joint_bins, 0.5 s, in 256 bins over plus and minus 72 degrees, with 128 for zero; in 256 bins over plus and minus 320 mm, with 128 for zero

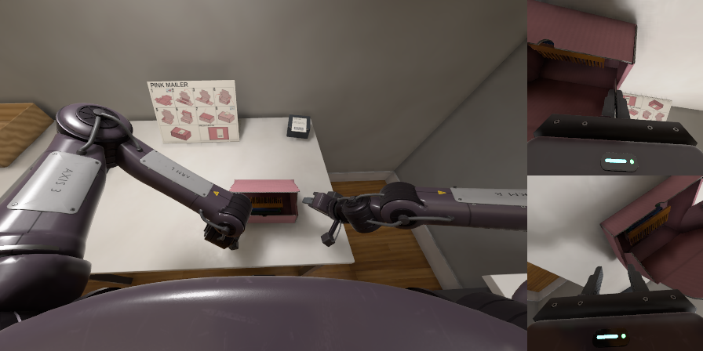R joints 112 68 -147 138 -21 -35 -26, 395 -167 146, 52 28 -81, 25 86 45, 45. L joints 90 17 -127 125 -84 -67 37, 423 103 127, 75 1 -66, -7 100 -7, 2. Torso joints 769. Base. Head 0 54. Camera 127 -2 689, 58 0 -81, 0 -100 0

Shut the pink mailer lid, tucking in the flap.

84 149 165 104 146 195 158 209 128 128 128 128 129 128 127 1 128 128 128 128 128 128
